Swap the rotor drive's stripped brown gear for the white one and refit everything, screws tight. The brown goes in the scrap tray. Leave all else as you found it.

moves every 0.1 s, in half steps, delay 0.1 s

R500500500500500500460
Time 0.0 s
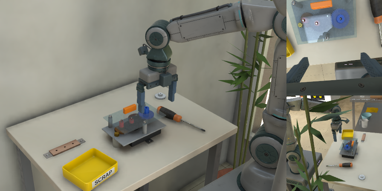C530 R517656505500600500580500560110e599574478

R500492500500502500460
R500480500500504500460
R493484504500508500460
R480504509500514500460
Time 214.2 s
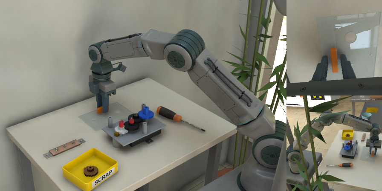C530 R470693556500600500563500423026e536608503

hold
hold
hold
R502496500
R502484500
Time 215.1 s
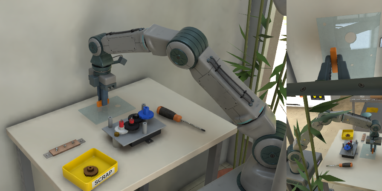C530 R471683556500600500563500423012e538605502

R527404468
R538414455
R547426443
R557444432
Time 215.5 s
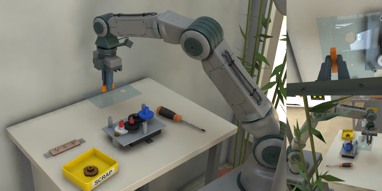C530 R477664548500600500563500423012e547596497

R562458427
R564478426
R559496430
R546520445
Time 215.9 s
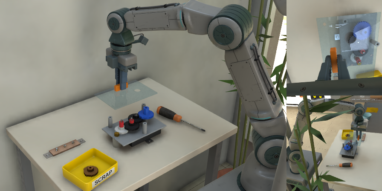C530 R490657533500600501563501423012e563584487

R531538461
R517544479
R506536492
R501520498
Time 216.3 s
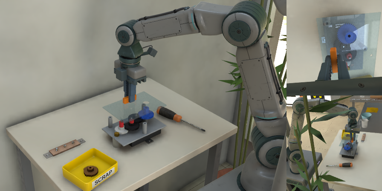C530 R496664525500600500563500423012e571580484

hold
hold
hold
R500500500
R500502500
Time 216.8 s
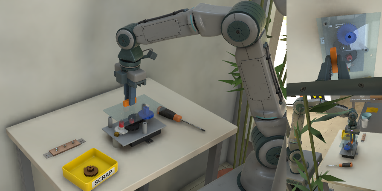C530 R496666525500600500563500423012e570581484

R500506500
R500506500
R500506500
R500508500
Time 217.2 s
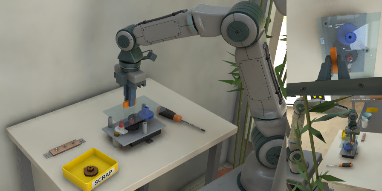C530 R496667525500600500563500423012e570581484

R500510500
R502510500
R502510501
R500510502
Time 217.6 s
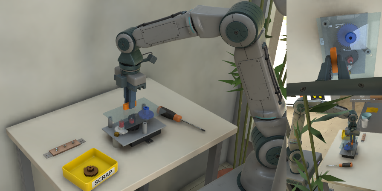C530 R496669525500600500563500423012e569581484

R500510500
R500510500
R500510500
R500510500
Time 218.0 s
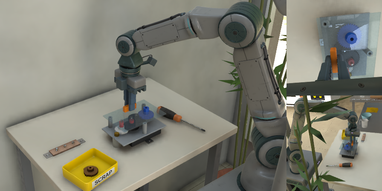C530 R496672525500600500563500423012e569581484

R500506500
hold
R500500500
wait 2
R500500500500500500513
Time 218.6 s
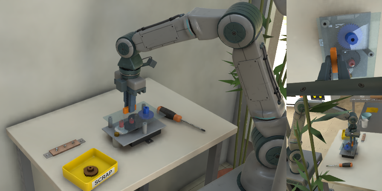C530 R496673525500600500563500423012e568582484

hold
hold
hold
R502492501
R502480501
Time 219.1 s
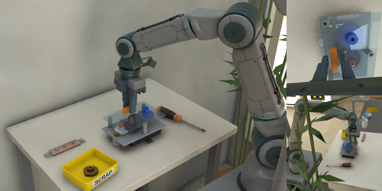C530 R496673525500600500564500423025e568582484

R500464500500496500492
R495452497500490500500
R482454492500484500500
R465468484498478500500
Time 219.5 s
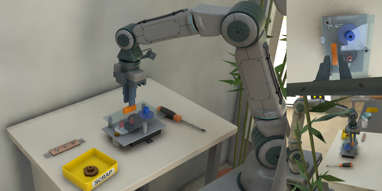C530 R495665525500600500567500426017e570581484

R447490476500474500500e463516493
R435508471500468500500
R428518467500464500500
R426524467500464500500
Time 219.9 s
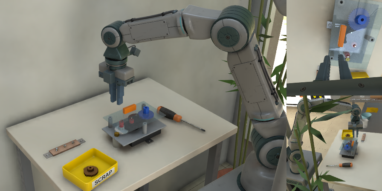C530 R484663519500600500581500442017e564584483

R426526467500466502500
R428528467500464502500
R430530468500464500500
R431536470500464500500
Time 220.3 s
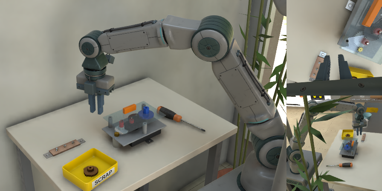C530 R468669512500600500594500465017e551591483

R433544471500464502500
R442552473499466502500
R451558479498466500500
R465564484500468500500
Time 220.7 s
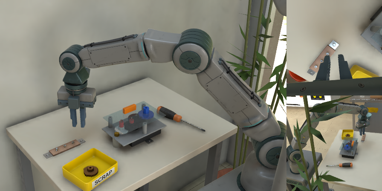C530 R455679506500600500600500491017e539600484

R479556489500474502500
R493540496500484502500
R498522500500492500500
hold
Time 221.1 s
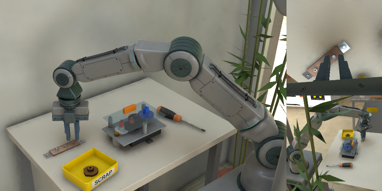C530 R451690504500600500600500507017e534606484

hold
hold
hold
R500504500
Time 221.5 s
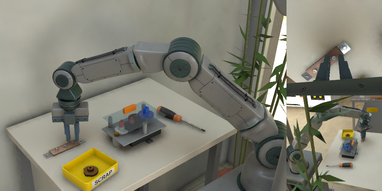C530 R450690504500600500600500508017e533607485

R501508498
R501510496
R499508496
hold
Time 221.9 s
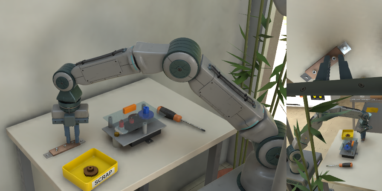C530 R450692504500600500600500508017e533607484

R500502500
R500500500500500500484
hold
hold
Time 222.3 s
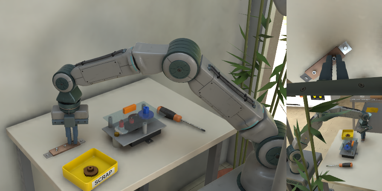C530 R450692504500600500600500508008e533607484

hold
R502496500
R502484500
R502468501500498502500
R504448501500488500500
R511430501500476500500
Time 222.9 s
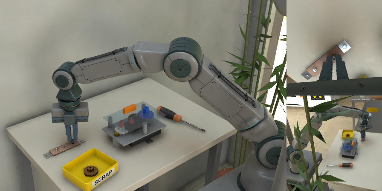C530 R450689504500600500600500508008e534606484

R526426504500468500500
R545430505500466500500
R559442506500464500500
R569454505500464500500
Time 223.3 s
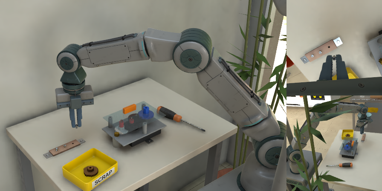C530 R456674504500600500596500529008e541599485

R578466505500464498500
R582476508500464498500
R584484508500464500500
R584490508500464500500
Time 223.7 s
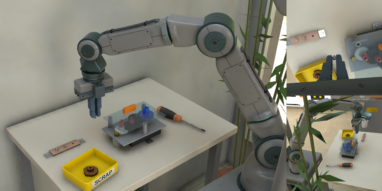C530 R471666506500600500584500554008e556588486

R584492508500464500500
R584494508500464498500
R586494507500464498500
R584498508500466500500
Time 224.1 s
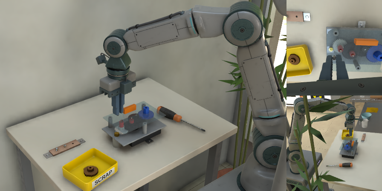C530 R490664507500600500567500575008e572580485

R578508507500466500500
R567518506500470498500
R542524504500478498500
R519522503500478500500
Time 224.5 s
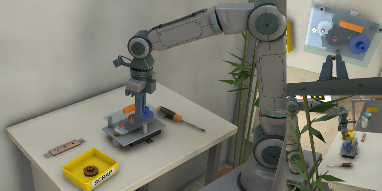C530 R506666509500600500546500589008e586576483

R506514500500452500500
R502504500500422500500
R500500500500406500500
R500500502500402502500
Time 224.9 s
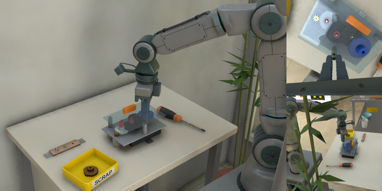C530 R509669509500600500512500599008e587576483

R500500500500402502500
R500498500500402500500
R500500500500404500500
R500500500500404500500
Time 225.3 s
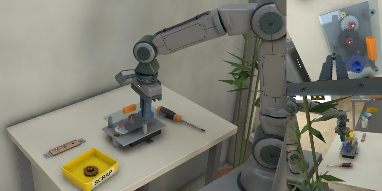C530 R509669509500600500444500583008e587576483

R500500500500402502500
R500500500500402502500
R500500500500402500500
R500500502500408500500
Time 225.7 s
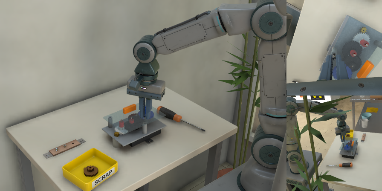C530 R509669509500600500403500525008e587576484

R500500500500442500500
hold
hold
R500500502500500500500
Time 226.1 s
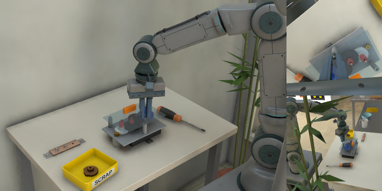C530 R509669509500600500402500482008e587576484

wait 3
R500502500
R500504500
R498506499
R498506499
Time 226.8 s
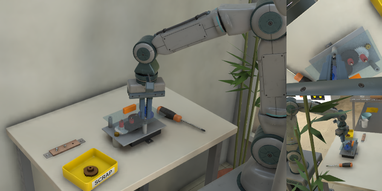C530 R509670509500600500402500482008e587576484

R500508500
R502510500
R500510500
R500510500
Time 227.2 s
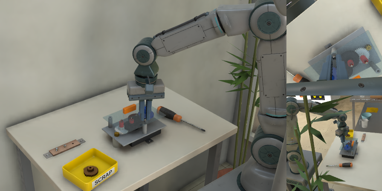C530 R509671509500600500402500482008e586576484

hold
R502504500
R502504500
R502508500
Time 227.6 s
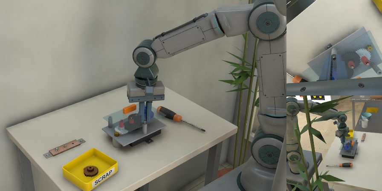C530 R509673509500600500402500482008e586576485

hold
R500500500
hold
hold
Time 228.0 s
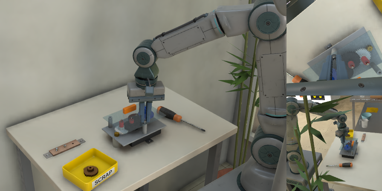C530 R509673509500600500402500482008e586576485

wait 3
R502492500
R502486500
R502478500
R502476500
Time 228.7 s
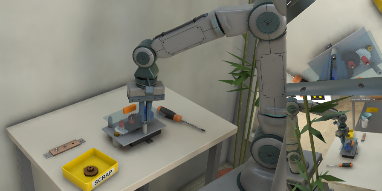C530 R509672509500600500402500482008e586576484

hold
R500498500
hold
R500500500500500500516
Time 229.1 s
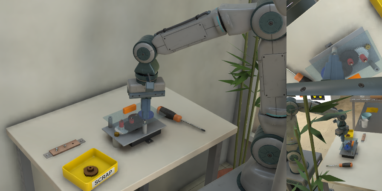C530 R509669509500600500402500482000e587576484

R500502500500496500500
R500504500500492500500
R500508502500486500500
R499512502500478500500
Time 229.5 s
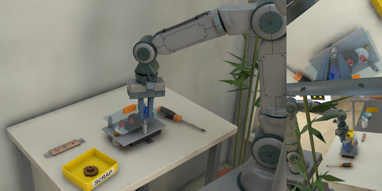C530 R509669509500600500402500479016e587576484

R498512500500472500500
R500512500500472500500
R500510500500478500500
R500508500500486500500
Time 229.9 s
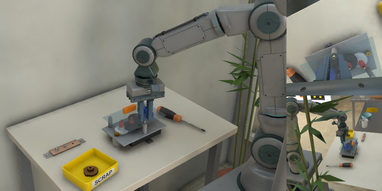C530 R509672509500600500408500461016e586576485

hold
R500500500500498500500
hold
hold
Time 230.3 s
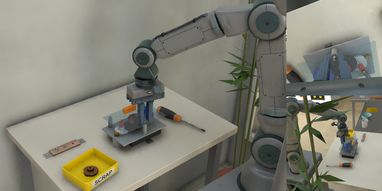C530 R509673509500600500411500455016e586576485

R502500500500546500484
R502500500500592500500
R500500500500612500500
R500500500500614500500
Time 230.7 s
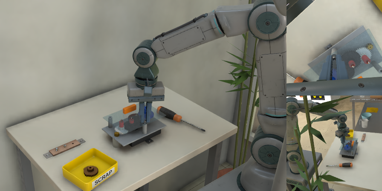C530 R509673509500600500400500497008e586576485

R500500500500614500500
R500500500500612500500
R498500500500612498500
R498500500500614498500
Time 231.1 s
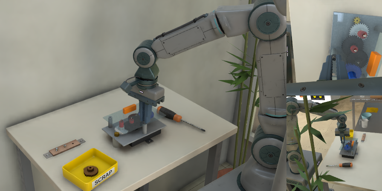C530 R509673509500600500430500572008e586576484

R498500500500614500500
R498500500500612502500
R498500500500612500500
R498500500500614500500
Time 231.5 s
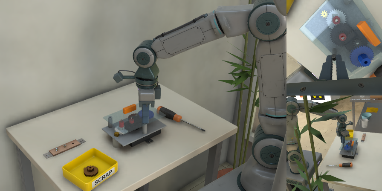C530 R509673509500600500506500600008e586576484

R499500502500614500500
R499500502500612500500
R499500502502612500500
R499500502502614500500
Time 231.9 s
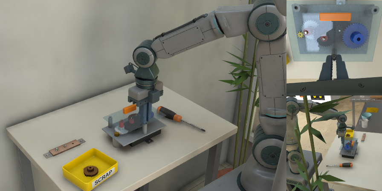C530 R509673509500600499578500563008e585576484

R499500502500614500500
R499502502500614500500
R499502502500612500500
R499502502502612500500
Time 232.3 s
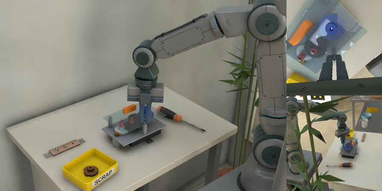C530 R509673509500600500599500484008e585576483

R500502502500614500500
R500502502500614500500
R500502502500612498500
R500502502500608498500
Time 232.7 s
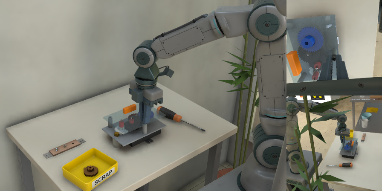C530 R509673509500600500554500416008e585576483

R500502502500588498500e496500491
R500502502502566500500
R500502502502554500500
R500502502500550500510
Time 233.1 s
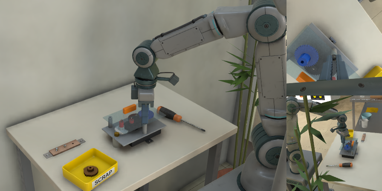C530 R509673509500600500497500400008e584576481

R500502502500508500507e496500493
R500502500500444500500
R500500498500402500500
R500498502500388500500
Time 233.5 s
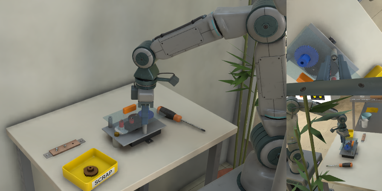C530 R509673509500600500510500401015e584576481

R500498500500386502500
R500500500500388502500
R500500500500388500500
R500500500500386500500
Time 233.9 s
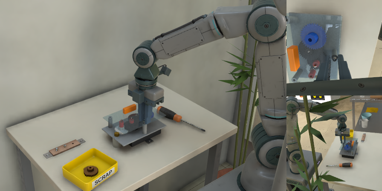C530 R509673509500600500580500440015e584576481

R500500500500386500500
R502500500500388500500
R500500500498388500500
R500500500498388500500
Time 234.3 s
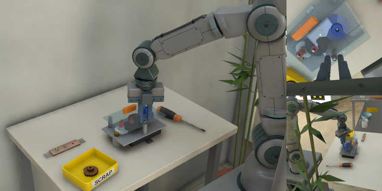C530 R509673509500600500598500519015e584576482

R500500500500388502500
R500500500500386502500
R500498500500386500500
R500500500500388500500
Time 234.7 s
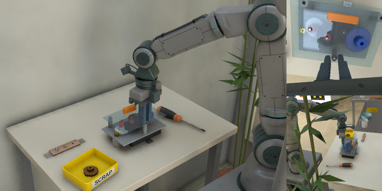C530 R509673509500600500551500586015e585576483

R500500500500388500500
R502500501500386500500
R500500502500386500500
R500500500500388502500
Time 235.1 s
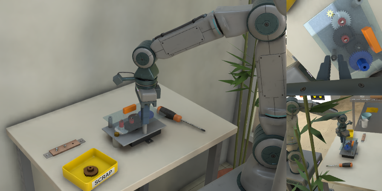C530 R509673509500600500471500596015e585576483

R500500500500388502500
R500500500500388500500
R500500500500388500500
R500500500500388500500
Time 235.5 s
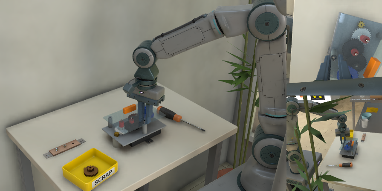C530 R509673509500600500410500543015e585576484

R502498500500386500500
R500500500500386500500
R500500500500388500500
R500500500498388500500
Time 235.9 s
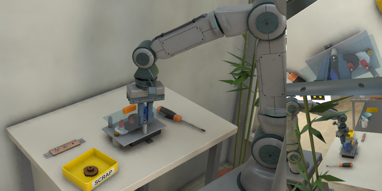C530 R509673509500600500407500462015e585576485

R500500500498416500500
R500500500500460502500
hold
R500498502500500500500
